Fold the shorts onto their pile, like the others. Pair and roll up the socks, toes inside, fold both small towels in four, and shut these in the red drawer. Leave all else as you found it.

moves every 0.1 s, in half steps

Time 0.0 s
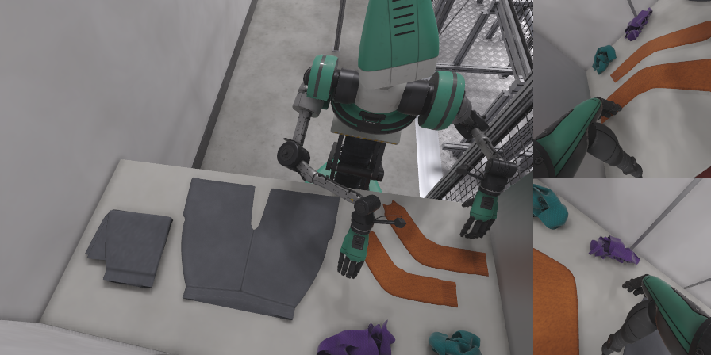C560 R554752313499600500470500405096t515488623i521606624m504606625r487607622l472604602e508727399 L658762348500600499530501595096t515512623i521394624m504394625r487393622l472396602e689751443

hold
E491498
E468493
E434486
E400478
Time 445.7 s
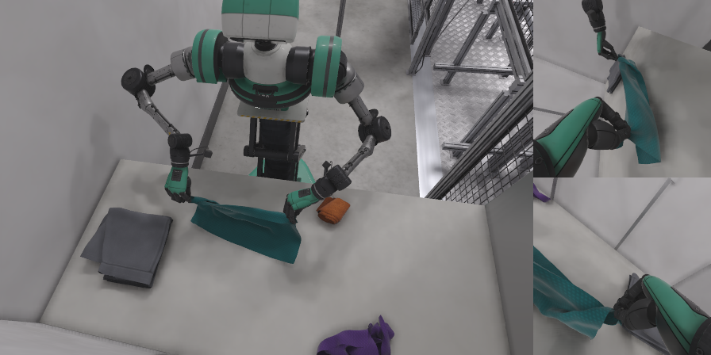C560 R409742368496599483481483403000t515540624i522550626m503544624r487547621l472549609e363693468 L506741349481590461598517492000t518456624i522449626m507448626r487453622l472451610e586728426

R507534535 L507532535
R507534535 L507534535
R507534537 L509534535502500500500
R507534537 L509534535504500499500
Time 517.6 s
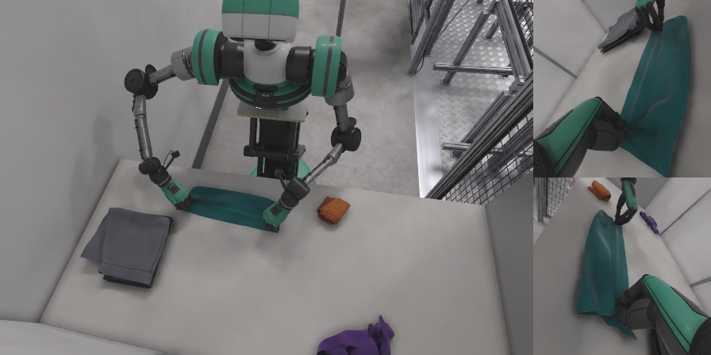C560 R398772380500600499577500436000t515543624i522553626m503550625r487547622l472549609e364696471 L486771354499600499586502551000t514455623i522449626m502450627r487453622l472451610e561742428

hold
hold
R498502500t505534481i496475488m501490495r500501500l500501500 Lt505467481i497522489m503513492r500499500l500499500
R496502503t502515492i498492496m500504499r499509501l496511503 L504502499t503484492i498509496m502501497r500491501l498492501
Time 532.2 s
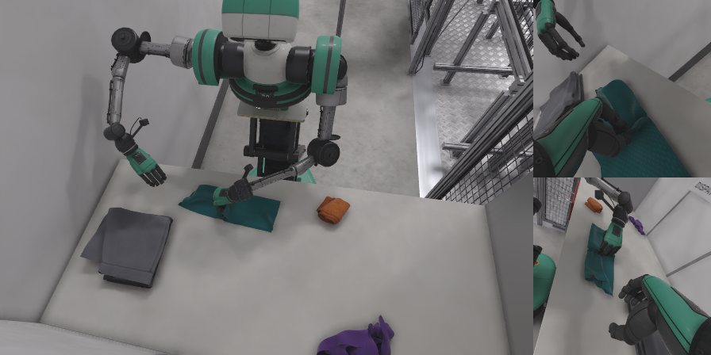C560 R375742396500600499573500432048t515516624i521578625m504578625r488579622l473581609e363667488 L439772377499600500595501470000t516465624i521450626m507451626r488453622l473451610e536731406

hold
hold
hold
hold
hold
L502508502
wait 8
L502496500
L502492502
L502480500
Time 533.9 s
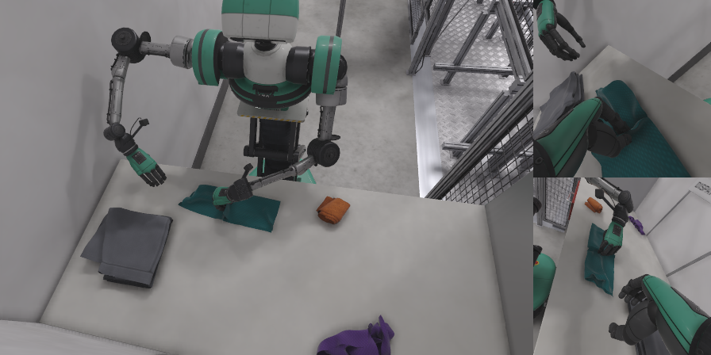C560 R375742396500600500573500432048t515516624i521578625m504578625r488579622l473581609e363667488 L440771378499600500596501470000t516465624i521451625m507451626r488453622l473451610e536731406

L502470500
L502460500500498500500
L502460500
L502464500
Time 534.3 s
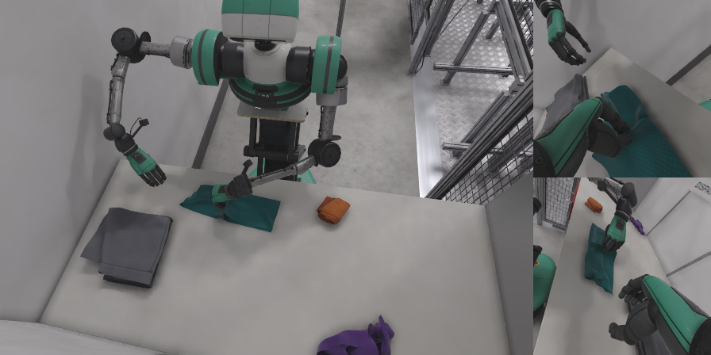C560 R375742396500600500573500432048t515516624i521578625m504578625r488579622l473581609e363667488 L440765378499600500596501471000t516465624i521451625m507451626r488453622l473451610e536730404

L500470500
L500478500
L500484500502500500500
L500490500
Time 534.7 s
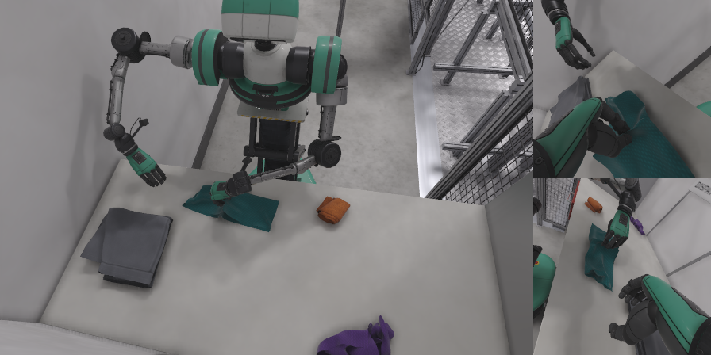C560 R375742396500600500573500432048t515516624i521578625m504578625r488579622l473581609e363667488 L440759378499600501596501471000t516465624i521451625m507451626r488453622l473451610e536729403

hold
hold
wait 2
L500486500
L500470500
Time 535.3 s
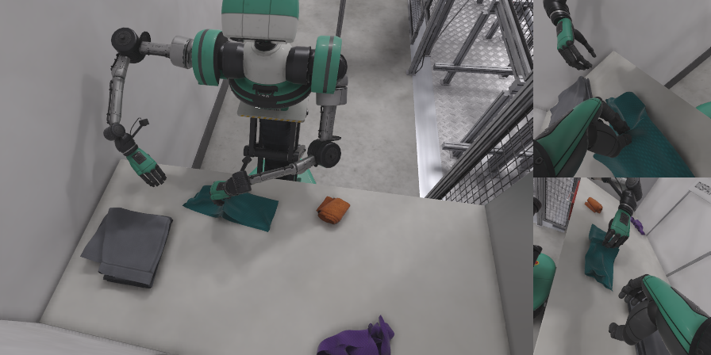C560 R375742396500600500573500432048t515516624i521578625m504578625r488579622l473581609e363667488 L440758378499600501596501471000t516465624i521451625m507451626r488453622l473451610e536728403

L500450498
L500438498
L500430498498500498500
L500428500
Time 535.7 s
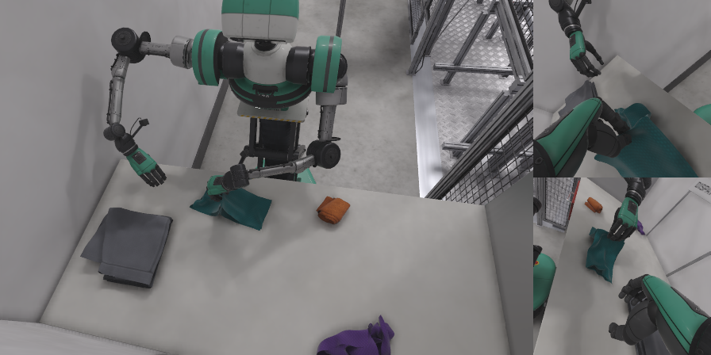C560 R375742396500600500573500432048t515516624i521578625m504578625r488579622l473581609e363667488 L440746377499600501596501471000t516465624i521451625m507451626r488453622l473451610e535725399

L500428498e493470475
L502430498e500460467
L502430498e500458469
L501430496500498500500e495462474
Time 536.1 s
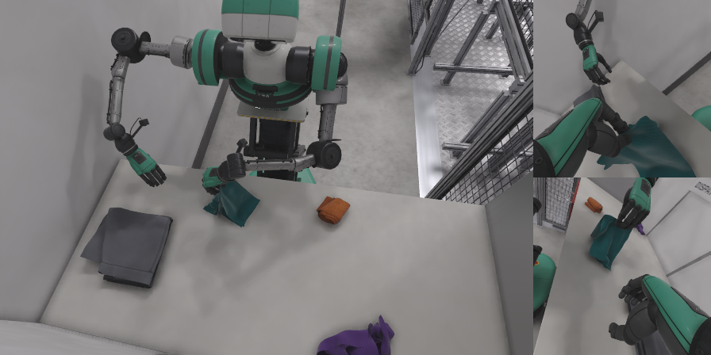C560 R375742396500600500573500432048t515516624i521578625m504578625r488579622l473581609e363666488 L440731377500600500596500471000t516465624i521451625m507450626r488453622l473451610e534717394

L503430493500496500500e501456471
L509432492500494500500e506454470
L514432489500492500500e511454473
L518434486500492500500e515450475
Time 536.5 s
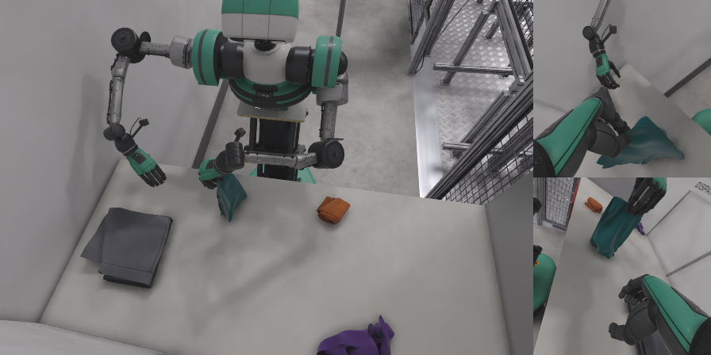C560 R375743396500600500573500432048t515516624i521578625m504578625r488579622l473581609e363667488 L442717375500600500597500475000t516465624i521451625m507450626r488453622l473451610e535709388

L517440484500492500500e514456477
L516450487502494500500e509468484
L514464489502496500500e508476488
L511472492500496500500e509476492
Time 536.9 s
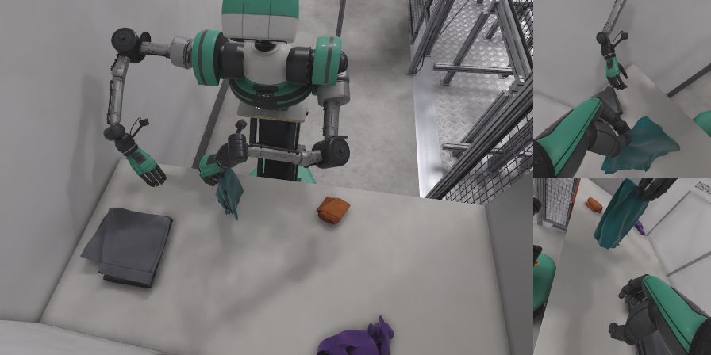C560 R375742396500600500573500432048t515516624i521578625m504578625r488579622l473581609e363667488 L445707373500600500598500479000t516465624i521451625m507450626r488453622l473451610e537701384

L505486495e505486495
hold
L500500500
hold
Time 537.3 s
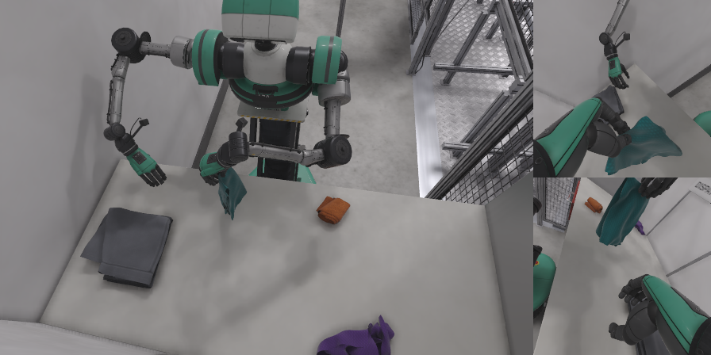C560 R375742396500600500573500432048t515516624i521578625m504578625r488579622l473581609e363667488 L446705372500600500598500481000t516465624i521451625m507450626r488453622l473451610e538699384

hold
hold
hold
hold
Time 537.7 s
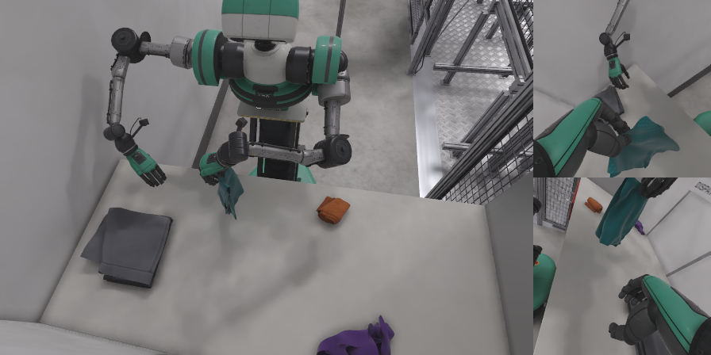C560 R375742396500600500573500432048t515516624i521578625m504578625r488579622l473581609e363667488 L446705372500600500598500480000t516465624i521451625m507450626r488453622l473451610e538699384

hold
hold
hold
hold
